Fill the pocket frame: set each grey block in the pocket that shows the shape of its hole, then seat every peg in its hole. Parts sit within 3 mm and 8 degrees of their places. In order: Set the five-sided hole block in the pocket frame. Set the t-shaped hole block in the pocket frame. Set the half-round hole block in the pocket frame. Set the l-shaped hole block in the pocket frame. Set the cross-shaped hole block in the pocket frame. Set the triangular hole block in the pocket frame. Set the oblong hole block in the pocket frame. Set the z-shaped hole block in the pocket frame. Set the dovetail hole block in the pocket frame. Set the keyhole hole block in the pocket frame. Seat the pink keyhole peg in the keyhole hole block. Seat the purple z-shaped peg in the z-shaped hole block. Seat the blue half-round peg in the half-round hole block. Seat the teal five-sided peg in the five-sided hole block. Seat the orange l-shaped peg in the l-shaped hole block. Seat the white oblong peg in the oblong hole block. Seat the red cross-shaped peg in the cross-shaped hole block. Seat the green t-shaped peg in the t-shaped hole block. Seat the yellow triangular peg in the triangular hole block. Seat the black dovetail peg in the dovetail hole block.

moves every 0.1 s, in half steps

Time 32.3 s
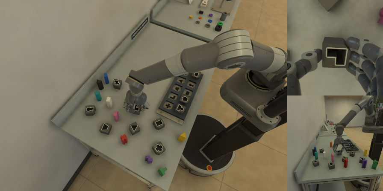C558 R497714362500600500403500523049t500465675i530528676m500537678r470536678e570581343

R589428540500444500500
R604458546499436498500m500486497
R609488549499434498500
R607500549501432497500
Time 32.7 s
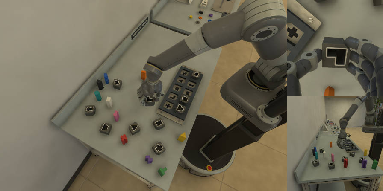C558 R519704371499600499403499477048t500465675i530527676m500537678r470535678e582561353

R606500547501432497500
R608498547499434498500
R606500547499436498500e541462554
R598500543501440497500
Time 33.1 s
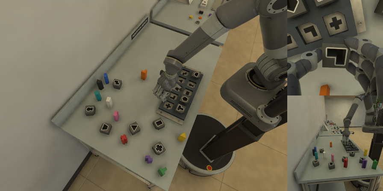C558 R542704382499600499427499432048t500465675i530527676m500537678r470535678e592551367

R586506537501448497500
R559534527500462500500
R535558518500478500500
R515544508501490497500
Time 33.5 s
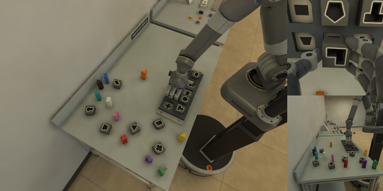C558 R556711388499600499451499413048t500465675i530527676m500537678r470535678e592551376

R504514501
hold
hold
hold
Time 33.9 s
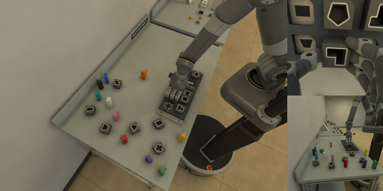C558 R557713388500600500452500412048t500465675i530527676m500537678r470535678e590552376

R498504501498500501500
R501506502499498503500
R501508504
R501510502
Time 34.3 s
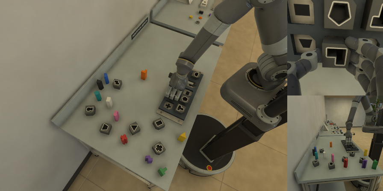C558 R557714389499600499453499412048t500465675i530527676m500537678r470535678e590553378

R500512500
R500510500
R500510500
R501512502
